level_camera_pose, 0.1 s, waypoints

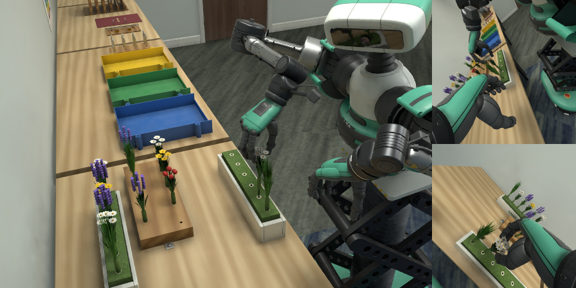R 80 593 896, -1 100 0, -85 -1 -53, 34, tips 15 21 124, 23 70 125, 7 70 125, -10 43 56, -22 42 51. L 225 577 678, -1 100 0, 46 1 -89, 68, tips 15 -5 124, 21 -88 125, 4 -88 126, -13 -89 121, -27 -88 109. Base. Camera 807, -3 53 85, 100 5 0
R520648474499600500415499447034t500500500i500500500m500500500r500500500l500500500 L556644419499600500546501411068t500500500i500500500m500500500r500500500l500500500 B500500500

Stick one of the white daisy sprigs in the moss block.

R520649474500600500415500447020t501512498i499494499m500494498 L556644420499600500546501411068i500499500
